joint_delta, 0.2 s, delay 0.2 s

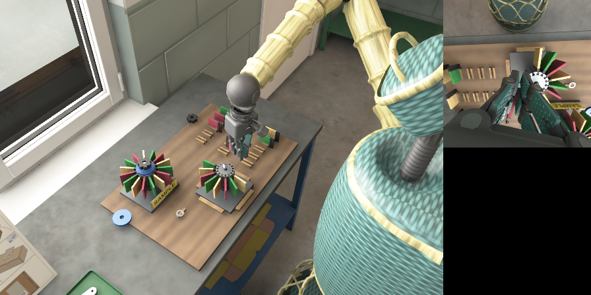R joints 130 31 69 129 -62 -72 -75, 491 -5 176, 2 -1 -100, 30 95 0, 6. Torso joints 448. Camera 59 681 1046, 40 -56 -73, -81 -59 0

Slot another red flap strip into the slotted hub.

R465490571545496481232494
